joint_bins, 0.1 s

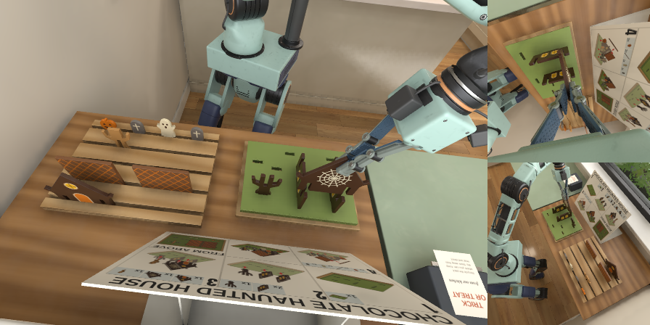R joints -49 46 11 53 -24 95 127, 434 418 179, 12 -34 -93, 93 36 -1, 7. Torso joints 328. Camera 772 340 545, -54 -21 -81, -45 89 7

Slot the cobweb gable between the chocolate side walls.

128 128 128 130 128 126 129 1 128
